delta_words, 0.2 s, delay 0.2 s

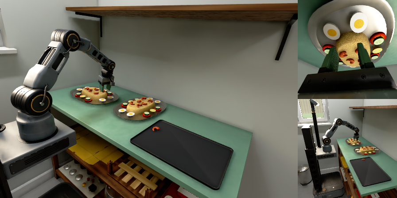R -286 401 1126, -17 97 16, -68 0 -73, 46. Base. Camera 495, 3 38 93, 100 -8 0

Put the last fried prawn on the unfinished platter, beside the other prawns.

R right 83 down 1 near 81 tipnear 3 cw 3 tipright 3 B500500500
